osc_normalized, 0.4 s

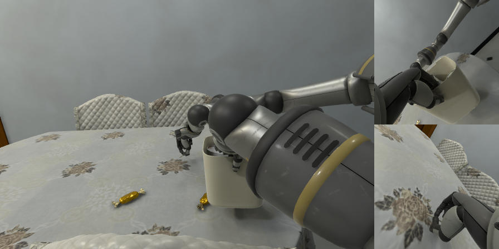R 827 -325 31, 0 0 -100, 55 -83 0, 0, tips 15 32 90, 16 44 91, 6 37 56, -9 35 50, -18 34 45. L 681 22 174, -2 -28 -96, 6 96 -28, 7, tips 12 -30 105, 19 -49 105, 4 -49 106, -9 -36 47, -18 -35 43. Camera 745 470 413, 7 -95 -31, -100 -6 -6

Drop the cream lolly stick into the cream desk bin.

[-0.245, 0.332, 0.388, -0.001, 0.004, 0.184, 1.00, 0.000, 0.000, 0.000, 0.000, 0.000, 0.000, 0.000, 0.000, 0.000, 0.000, 0.000, 0.000, 0.000, 0.000, 0.000, 0.000, 0.000, 0.000, 0.000, 0.000, 0.000, 1.00, 0.000, 0.000, 0.000, 0.000, 0.000, 0.000, 0.000, 0.000, 0.000, 0.000, 0.000, 0.000, 0.000, 0.000, 0.000]
